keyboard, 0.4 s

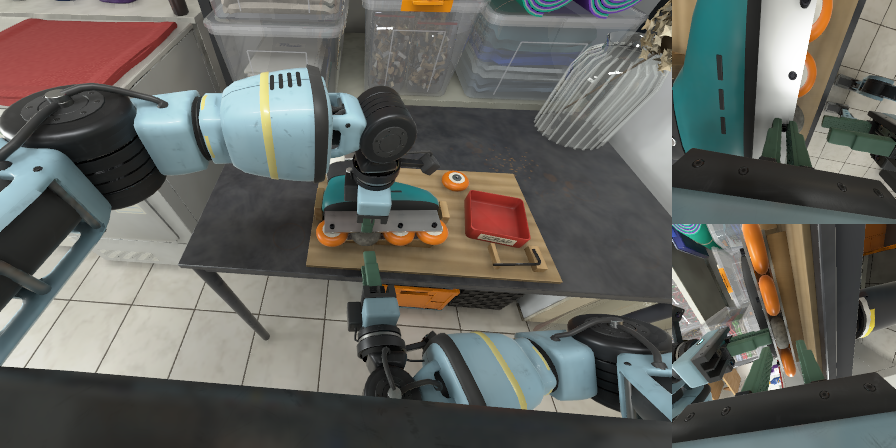R 59 430 216, -4 14 99, -1 99 -14, 34. L 59 404 292, 1 100 0, -6 0 -100, 9. Base. Camera 1207, 0 81 58, 100 0 0

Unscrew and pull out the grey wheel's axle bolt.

L> z15
